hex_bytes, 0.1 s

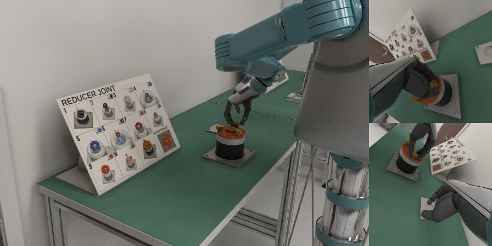R 250 485 1447, 0 100 0, -88 0 -47, 10, tips 16 29 124, 15 65 126, 7 43 74. L 201 468 1254, 0 100 0, 100 0 5, 20, tips 15 -29 124, 24 -64 125, 6 -63 126. Base. Camera 589, 1 36 93, 100 -3 0

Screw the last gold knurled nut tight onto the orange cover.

800800800800800800E3C8008008008008008008008008008068028027F880C84BF4580A7AC7E88018257F48008287E8800800800
